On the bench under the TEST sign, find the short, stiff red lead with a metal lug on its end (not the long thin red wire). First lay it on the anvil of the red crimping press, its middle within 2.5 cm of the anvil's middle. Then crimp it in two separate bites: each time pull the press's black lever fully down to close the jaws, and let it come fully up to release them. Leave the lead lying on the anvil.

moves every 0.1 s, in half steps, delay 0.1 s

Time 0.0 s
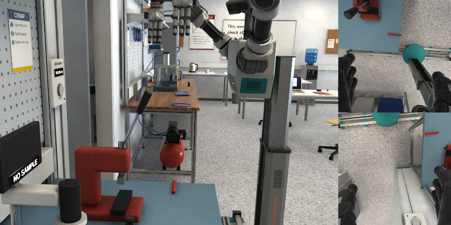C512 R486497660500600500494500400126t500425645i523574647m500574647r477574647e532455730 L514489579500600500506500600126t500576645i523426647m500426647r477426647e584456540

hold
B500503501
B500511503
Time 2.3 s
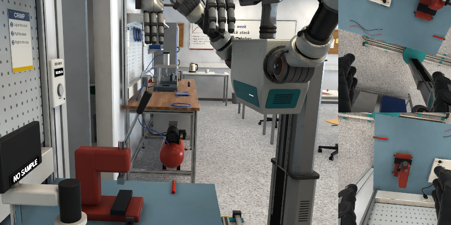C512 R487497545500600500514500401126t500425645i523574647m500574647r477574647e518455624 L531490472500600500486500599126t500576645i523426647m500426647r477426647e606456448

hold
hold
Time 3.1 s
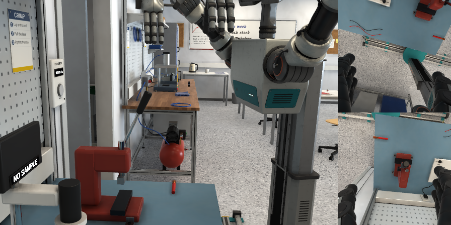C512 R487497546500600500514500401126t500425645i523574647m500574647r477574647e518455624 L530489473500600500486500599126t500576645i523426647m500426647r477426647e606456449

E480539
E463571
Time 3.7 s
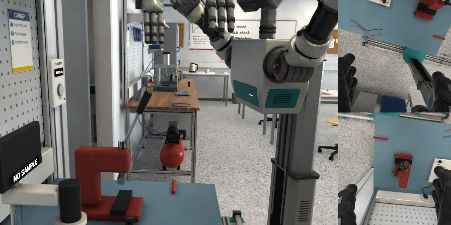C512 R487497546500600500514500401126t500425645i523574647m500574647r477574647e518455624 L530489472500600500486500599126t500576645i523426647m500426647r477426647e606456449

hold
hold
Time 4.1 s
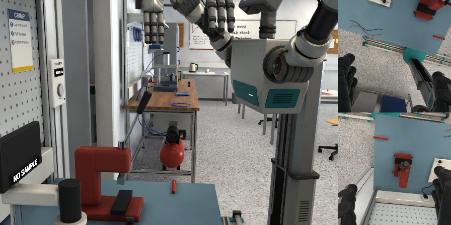C512 R487497546500600500514500401126t500425645i523574647m500574647r477574647e518455624 L530489472500600500486500599126t500576645i523426647m500426647r477426647e606456449

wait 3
Ri500505498r500505498
Ri500514493r500514493
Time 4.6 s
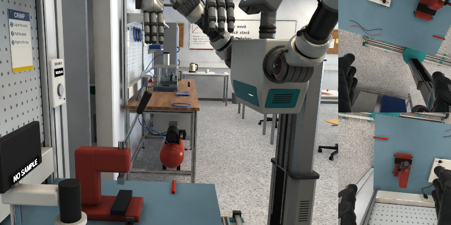C512 R487497546500600500514500401126t500425645i523574647m500574647r477574647e518455624 L530489473500600500486500599126t500576645i523426647m500426647r477426647e606456449

Ri500523487r500523487
hold
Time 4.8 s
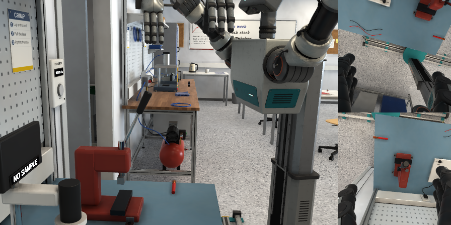C512 R487497546500600500514500401126t500425645i523579645m500574647r477579645e518455624 L530489472500600500486500599126t500576645i523426647m500426647r477426647e606456449

Ri500513491r500513491
Ri500509493r500509493
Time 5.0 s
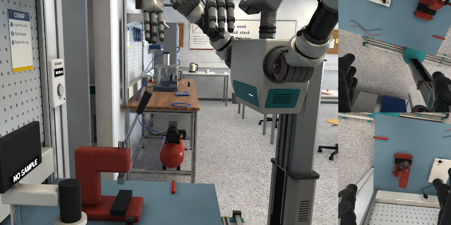C512 R487497546500600500514500401126t500425645i523594636m500574647r477594636e518455624 L530489472500600500486500599126t500576645i523426647m500426647r477426647e606456449

hold
hold
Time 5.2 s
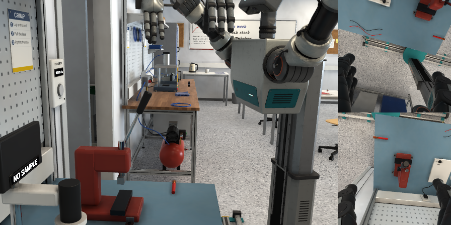C512 R487497546500600500514500401126t500424645i523599632m500574647r477599632e518455624 L530489472500600500486500599126t500576645i523426647m500426647r477426647e606456449

R504520506500494500500t500503500m500498500
R510542514497488501500t500508500m500492500
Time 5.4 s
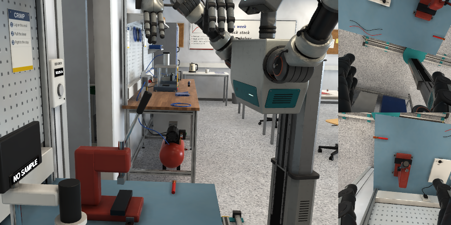C512 R487497546500600500514500401126t500424645i523602629m500574647r477602629e518455624 L530489472500600500486500599126t500576645i523426647m500426647r477426647e606456449

R512566524495482502500t500512500m500488500
R514584531495476502500t500511500m500489500e472516564
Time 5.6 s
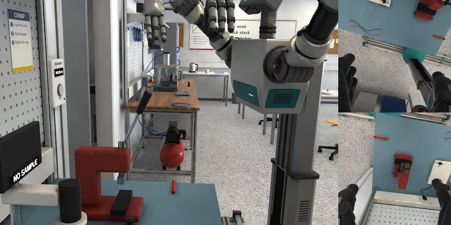C512 R488502547499600499519499402125t500428645i523603629m500570647r477603629e516456628 L531489472500600500486500599126t500576645i523426647m500426647r477426647e606456449

R517594534493472502500t500509499m500489499e472520564
R519596535493472502500t500507499m500489499e470526562
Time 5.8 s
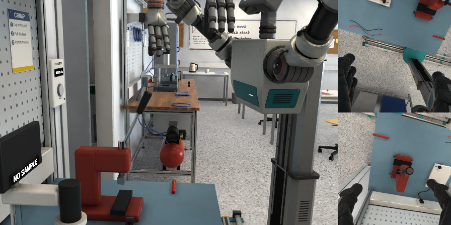C512 R490511550498600497527498404108t500436645i523603629m500562647r477603629e513458634 L530489472500600500486500599126t500576645i523426647m500426647r477426647e606456449

R520596533493472502500t500506500m500489500e470532557
R520598531493472502500t500506500m500488498e470536551
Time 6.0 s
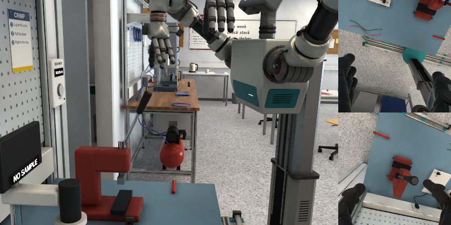C512 R491519553498600495535496406100t500439645i523603629m500557647r477603629e510461641 L530489473500600500486500599126t500576645i523426647m500426647r477426647e606456449

R518598532495472502500t500507500m500487494e472540547
R517596534494472504500t500508500m500487489e473542543
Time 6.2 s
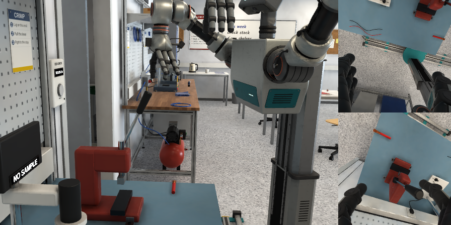C512 R494532557498600492547494412088t500443645i523603629m500548646r477603629e507464647 L531489472500600500486500599126t500576645i523426647m500426647r477426647e606456449

R519598535492472504500t500509500m500487487e476544542
R520598533493472502500t500509497m500496493e477546538
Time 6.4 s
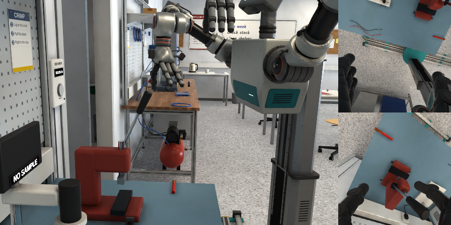C512 R496543561497599490556493418074t500447645i523603629m500538641r477603629e504469651 L530489472500600500486500599126t500576645i523426647m500426647r477426647e606456449

R520596533493472502500t500510494m500497495e478550535
R518596532492472504500t500510491m500498497e478552535
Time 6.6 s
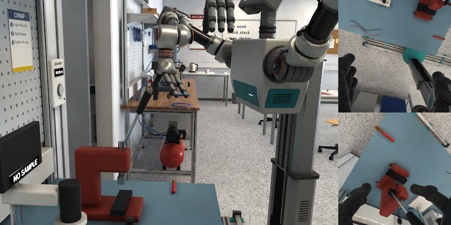C512 R498554565498599487565491424062t500452645i523603629m500532633r477603629e501474655 L530489472500600500486500599126t500576645i523426647m500426647r477426647e606456449

R517598534494472504500t500510488e479556533
R519598535495472502500t500511491m500498499e481560529
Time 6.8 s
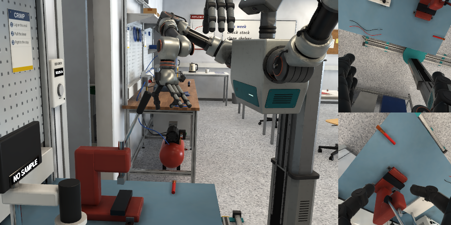C512 R500564568498599484573490432055t500459640i523603629m500531631r477603629e499480659 L530489472500600500486500599126t500576645i523426647m500426647r477426647e606456449

R517598534493472502500t500510498i500498502m500487495r500498502e483566528
R518596532492472504500t500498500i500499500m500499500r500499500e485570529
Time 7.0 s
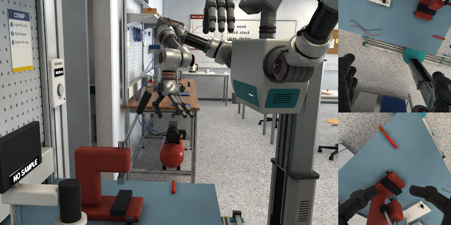C512 R502575572499598482580490440047t500466633i523603629m500530630r477603629e497486662 L530489472500600500486500599126t500576645i523426647m500426647r477426647e606456449

R520596533492472504500t500499497m500503501e488570532
R519598535494472504500t500499496i500501499r500501499
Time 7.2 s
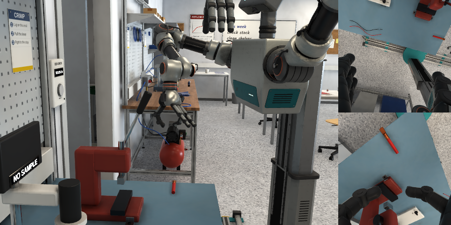C512 R504585575500598479586489450037t500469633i523601630m500523628r477601630e495494665 L530489472500600500486500599126t500576645i523426647m500426647r477426647e606456449

R517598534494472504500t500501497
R516598532492472504500i500503498r500503498
